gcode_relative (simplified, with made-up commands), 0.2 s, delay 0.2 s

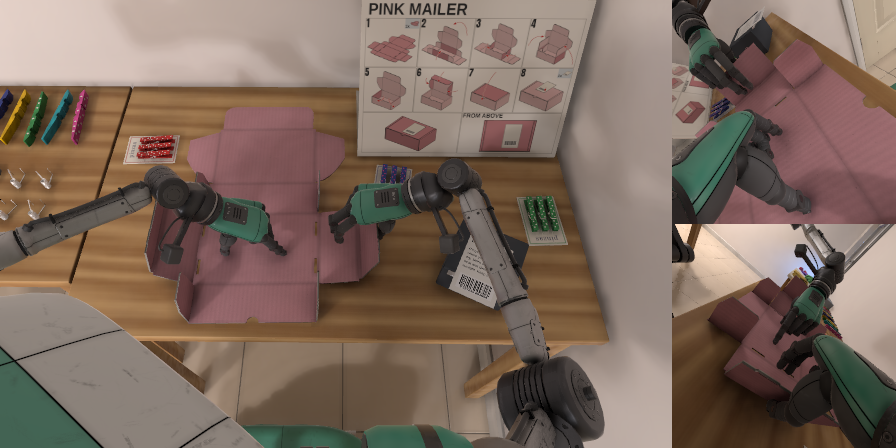R 495 -174 47, 1 29 -96, -3 96 29, 42, tips 15 17 124, 24 74 125, 6 75 125, -10 40 66, -21 39 59. L 481 13 14, 2 0 -100, 2 100 0, 65, tips 16 9 124, 15 -99 126, 6 -44 71, -10 -41 63, -21 -39 57. Base. Camera 110 -143 781, 49 0 -87, 0 -100 0

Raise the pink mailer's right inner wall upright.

T1 G91 G1 X-0.4 Y16.4 Z17.9 A-2.0 B-0.1 C-0.1 S28.6
T1 M100 (thumb) 0.0 1.1 0.2
T2 G91 G1 X0.0 Y0.0 Z0.0 A0.0 B0.0 C0.0 S50.4
T2 M100 (thumb) 0.0 -1.1 0.1
T2 M100 (index) -0.4 1.2 0.1
T2 M100 (middle) 0.0 -0.1 -2.7
T2 M100 (ring) 0.1 0.1 -1.3
T2 M100 (little) -0.3 -0.1 -1.4
